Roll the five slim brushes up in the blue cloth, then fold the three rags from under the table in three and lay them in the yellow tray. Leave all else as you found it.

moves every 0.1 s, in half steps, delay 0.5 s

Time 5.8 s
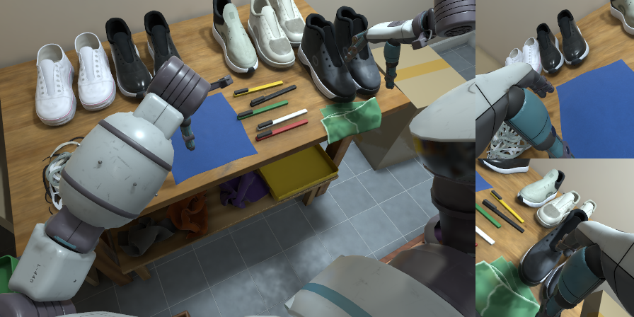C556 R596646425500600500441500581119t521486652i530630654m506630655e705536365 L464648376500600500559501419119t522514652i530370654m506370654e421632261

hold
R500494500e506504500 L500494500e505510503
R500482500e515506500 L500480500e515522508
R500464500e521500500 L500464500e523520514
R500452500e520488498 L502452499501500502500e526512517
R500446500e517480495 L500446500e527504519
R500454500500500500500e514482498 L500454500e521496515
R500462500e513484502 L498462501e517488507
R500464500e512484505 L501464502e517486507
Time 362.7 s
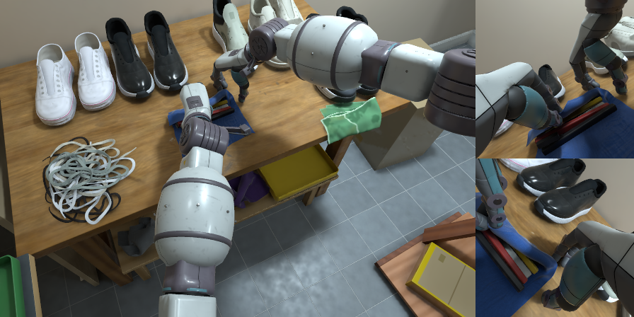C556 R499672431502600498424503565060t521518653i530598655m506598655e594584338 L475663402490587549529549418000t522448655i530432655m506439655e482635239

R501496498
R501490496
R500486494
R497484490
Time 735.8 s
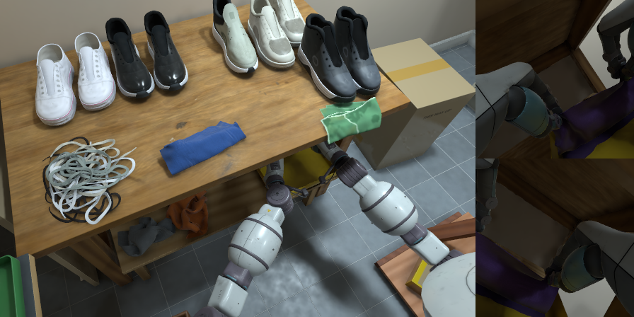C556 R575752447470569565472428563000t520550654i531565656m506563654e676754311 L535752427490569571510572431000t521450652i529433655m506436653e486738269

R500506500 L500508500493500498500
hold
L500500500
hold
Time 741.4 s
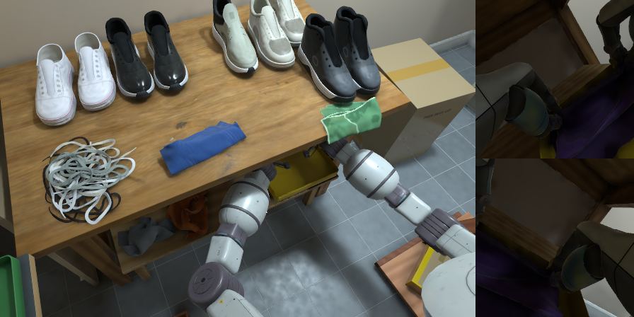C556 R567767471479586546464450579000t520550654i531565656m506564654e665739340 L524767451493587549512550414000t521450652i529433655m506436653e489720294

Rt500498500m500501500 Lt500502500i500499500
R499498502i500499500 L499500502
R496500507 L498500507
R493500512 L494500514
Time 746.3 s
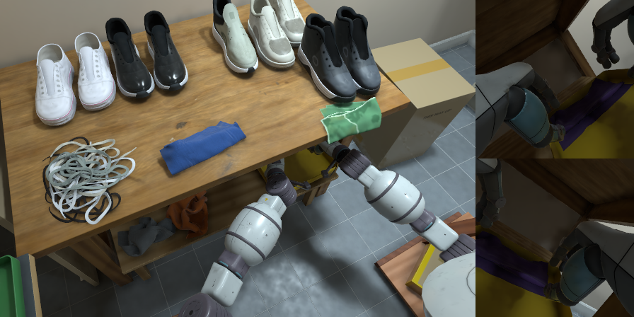C556 R577755445476583551466444575038t521529653i530587654m506587654e683746322 L536755427492583555511556418036t521470653i530413654m506413654e482730277

R484504532e478490523 L491506532
R484506530e475494520 L491504532
R484504532e475494520 L493504531
R484506532e475492520 L491506532
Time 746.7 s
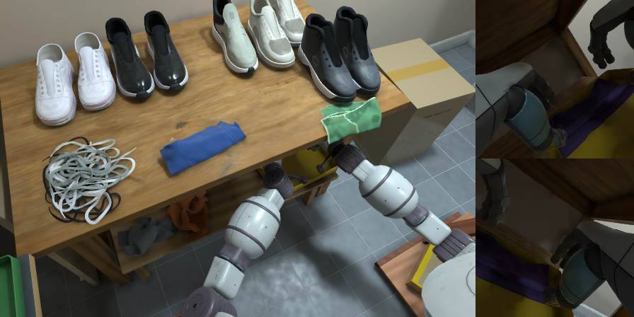C556 R573756453476583551466444575050t521523653i530593654m506593654e677745327 L534756434492583555511555418050t521477653i530407654m506407654e485728282

R484504530e475492520 L491506532
R484506530e475492520 L491502532
R484506532500500500500e473490521 L491504532
R484506532e473490521 L491506532
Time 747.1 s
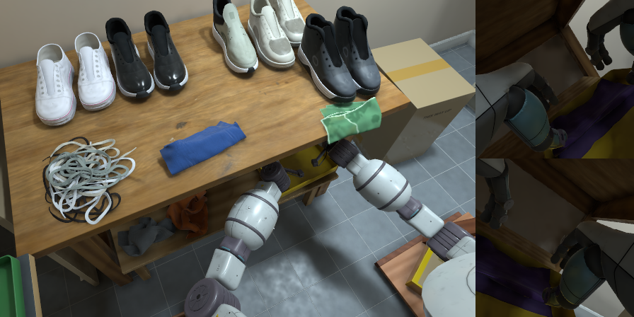C556 R570757459476583551466444575050t521523653i530593654m506593654e674743331 L533757440492583555511555418050t521477653i530407654m506407654e486726286

R484508530498500499500e473488523 L493508531498500499500
R485514527495500497500e476484526 L490512530493500498500
R488516529493500496500e477478528 L487516527491500498500
R489520526490500495500e478478530 L490520524489500499500
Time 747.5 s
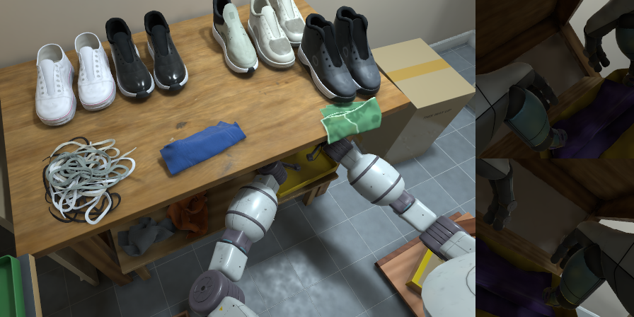C556 R567758466476583551466444575050t521523653i530593654m506593654e668742335 L531758447492583555511555418050t521477653i530407654m506407654e489724291

R488524522490500495500e476480526 L492524521489500499500
R491524519491500497500e479484521 L491526519491500498500
R495522510 L495520510
R497516503 L499516502
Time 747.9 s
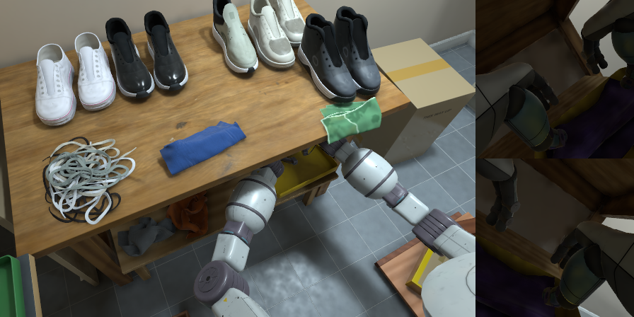C556 R564761473477584549465446577050t521523653i530593654m506593654e662738342 L529761455493585552512553416050t521477653i530407654m506407654e493720298

hold
R500504500
hold
L500502500
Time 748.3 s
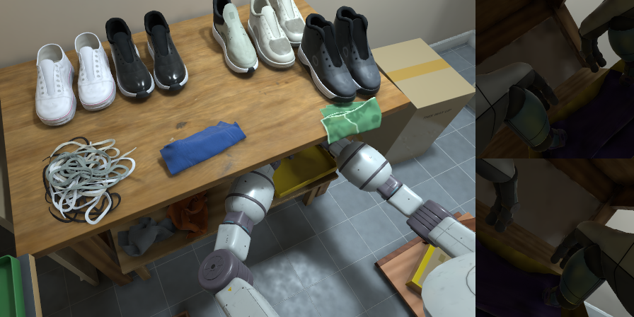C556 R562765477480588543464452580050t521523653i530593654m506593654e658735346 L527765459494588547512547413050t521477653i530407654m506407654e495717302

Rt501499500
hold
hold
R500506500t501498501 L500504500
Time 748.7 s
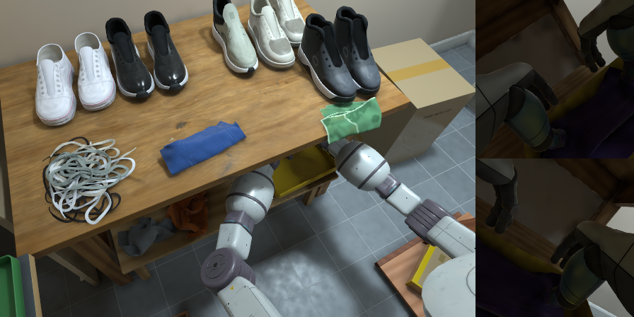C556 R561767477480588543464453580050t521523653i530593654m506593654e657735346 L527767459494588546512547412050t521477653i530407654m506407654e496717302

L500506500
R500508500 L500506500
R501508502t502498500
hold
Rt502497500 Lt501500501
hold
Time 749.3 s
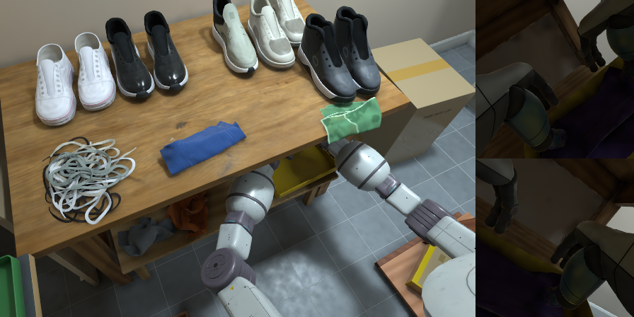C556 R561767477480588542464453580049t521524653i530593654m506593654e657735346 L527768459494588546512547412050t521477653i530407654m506407654e496717302

hold
Rt501497501
R500506500 L500504500t501501500
R499504498
R501504496 L501504498
R503504491 L504504493t501502500
R507504488t501496500 L507504488
R506504486 L508502485t501504500
R506504486 L506502486
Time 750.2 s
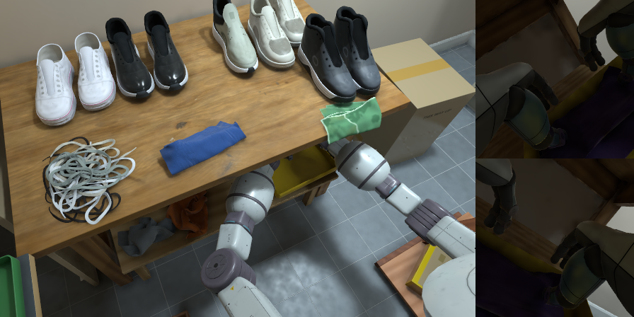C556 R562767478480588542464453581050t521523653i530593654m506593654e657734346 L527768459494588546512547412049t521476653i530407654m506407654e496717302

R507504488t500495500 L507502488
R509504487 L507504488t501504500
R508504485 L509504487
R507504488 L507502488
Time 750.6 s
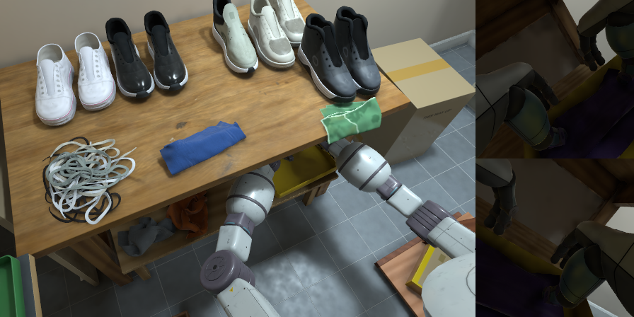C556 R562767476480588543464453580049t522524654i530593654m506593654e658735345 L528768457494588546512547412048t521475653i530407654m506407654e496718301

Rt499495500 Lt500504501
Rm500498499 Lm500503499
Rm500497499
Rt499496501
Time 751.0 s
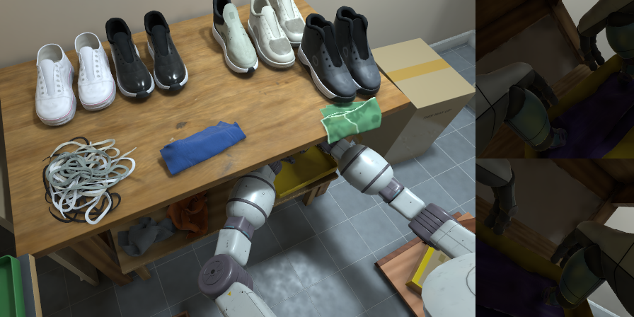C556 R564767473480588543464453580051t522523653i530593654m506595655e661737343 L529768454494588546512547412050t522476653i530407654m506405655e494720298

R503504497 L501504498
R504504493 L504504493m501504499
R505504490 L505504490
R507504489m501496499 L505504490t499504500
R507506489 L507504489
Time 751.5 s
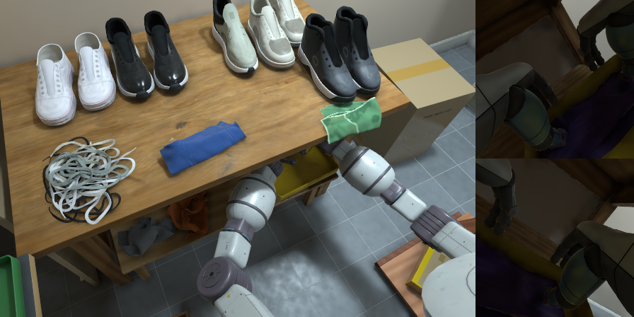C556 R564767472480588543464453580051t522522653i530593654m506595655e662737342 L530768453494588546512547412050t522477653i530407654m506405655e494721298

R507506489t499496500 L507504488t499505500m500505499e491502492
R506504492 L505504490
R503506495
Rt498496500 L501504498t499504501m500505499
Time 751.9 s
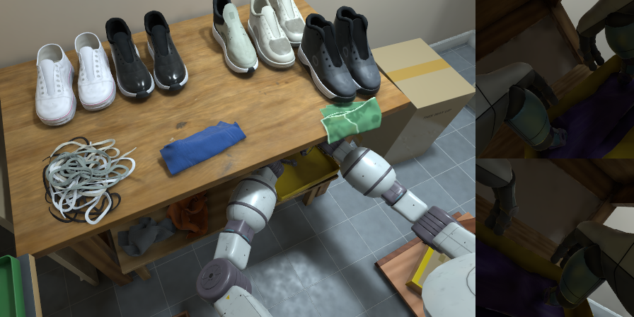C556 R565767470480588543464453580051t522523653i530593654m506594654e663738341 L530768451494588546512547412050t522477653i530407654m506405655e494722297

hold
hold
R502504499
Rt498497500m499496499 L501502498m501506498
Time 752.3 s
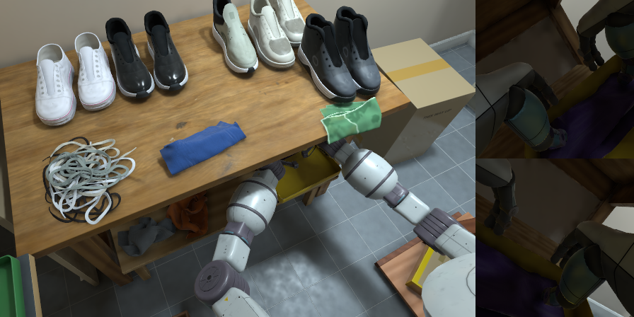C556 R565767469480588542464453580051t522522653i530593654m506594654e664739340 L531768450494588546512547412051t521478653i530407654m506406655e492722296

R503502497 L501502496
R504502493m499496500 L502502493
R506504492 L503502491t499504500
R506504492 L505502490
R508504491t499499500m500498499 L503504491m500505498
R508504491 L503504491
R506504492 L503504491t499502499
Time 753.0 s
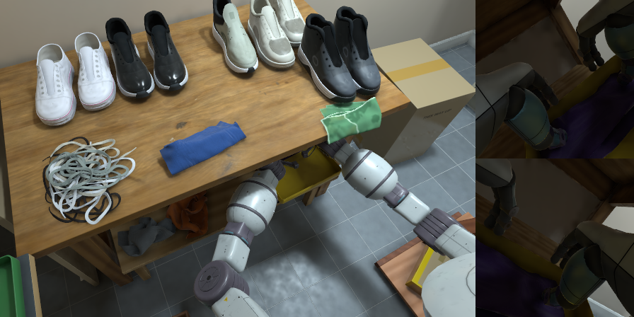C556 R565767468480588542464453580051t521522653i530593654m506593654e665739340 L531768449494589546512547412051t522478654i530407654m506406655e492722295

R504502493 L503504491
R505502494
Rt499499500 Lt498501500m500504499
Rm501498499
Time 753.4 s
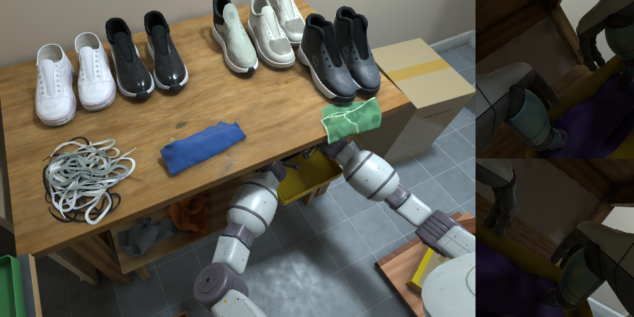C556 R566767467480588543464453580051t521521653i530593654m505592655e666740339 L532768448494589546512547412051t522479654i530407654m506407654e492723294

hold
Rt499500501
R500500500t500501500i499499500m500499499 L500500500t500500501i500501500m500501500
R501488498502500501500t500505500i499496500m500499500 L499488498502500501500t500496500i500504500m500500501
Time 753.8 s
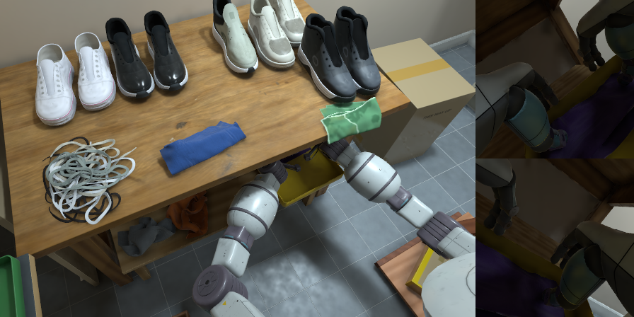C556 R567767465480588542464453580051t521522653i530593654m505593655e667740338 L533768446494588546512547412051t522479653i530407654m506407654e491724293

R502476493507500502500t500505500i500496500m499500500 L500476494504500501500t500495500i500504500m500499500
R509464481509500503500t500501500i500501500e523506485 L505464482509500502500t500495500i500504500
R516462468507500504500t500504499i500498500m500498500 L512460469509500502500t500498500i500501500m500502500
R523470458507500504500t500501500i500499500m500499500 L517468457507500502500t501495500i500503500m500504500e480514466
R522480449i500497500m500496500 L519478451506500500500t500499500i500501500m500502500e481514464
R526486448502500501500t500504500i500498500m500499500 L522484448504500501500e482518461
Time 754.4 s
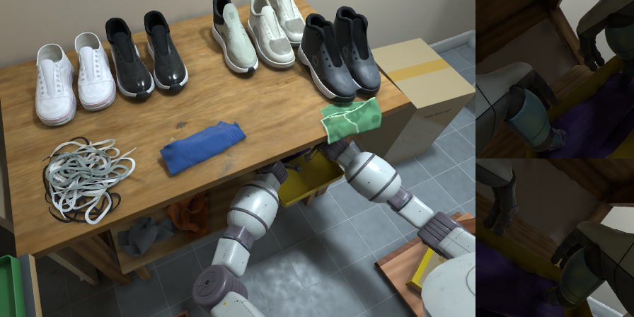C556 R567766465480588543464453580048t521523653i530592654m506592654e668740337 L533767446494588547512547413050t521478653i530408654m506408654e491724293

R526482448504500501500t500501500i500499500 L519484446504500501500i500499500m500502500e485518463
R526488446502500501500t500501500m501500500 L521488446e487516464
R524488447502500501500t500498500m500498500 L519490446502500499500e488514466
R526492446 L524492447e488514468
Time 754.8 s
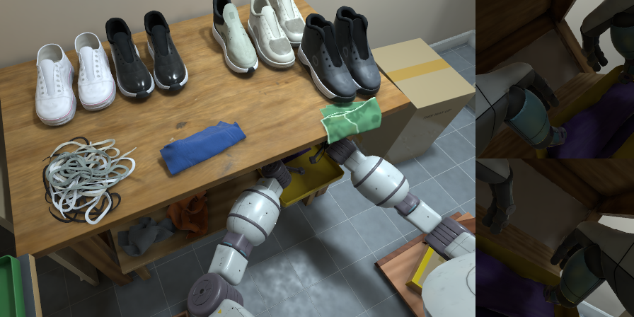C556 R570759459478585548465447577042t521528653i530589654m506591654e674742332 L535759440493585552512552415042t521473653i530412654m506409654e487726287

R523498445 L522496448e491514469
R524498447498500499500 L522498448498500501500e491512471
R526498446 L523498445e492510473
R526498446498500499500 L523500445496500501500
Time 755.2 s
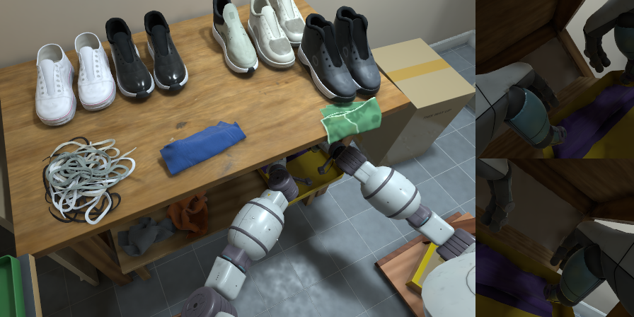C556 R575756447477583550466445576039t521529653i530588654m506590654e682745324 L539756429492584554511555417040t521472653i530412654m506411654e484730279

R524498447 L522498448
R524498447498500499500 L522496448498500499500
R525498444 L521498446498500499500e494510473
R525500444498500499500 L521498446e493508475
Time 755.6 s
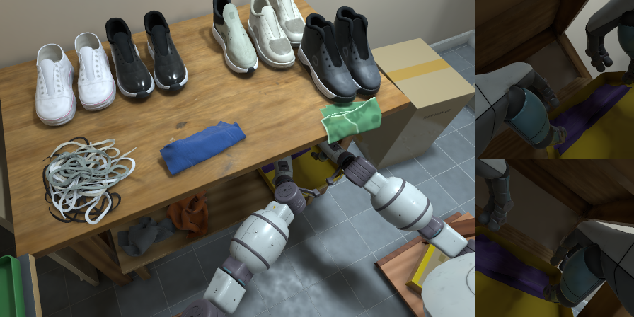C556 R581754434477583550465445576040t521528653i530588654m506588654e692747314 L544755416493584555511555417040t521472653i530412654m506412654e481733271

R524502447 L523504445498500501500e496510474
R522506448498500499500 L524508447496500499500
R523510445496500499500e532494461 L522510448
R523512445e532492461 L522514448496500499500
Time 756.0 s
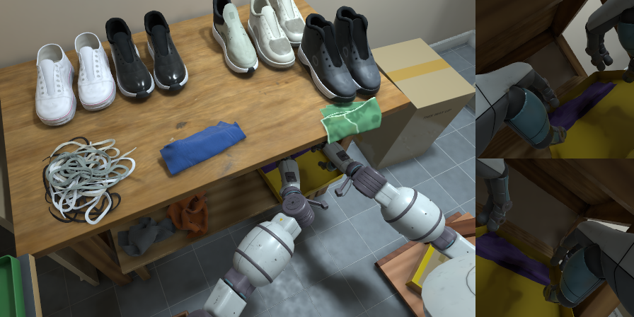C556 R585754424477584549465446576040t521528653i530588654m506588654e697747308 L548754405493584553511554416040t521473653i530412654m506412654e480735266

R522514448498500499500e530494460 L524512447
R522514448497500497500e527496457 L522512448
R522514448e525494457 L521514450498500501500
R517510457e521494465 L517512459496500501500
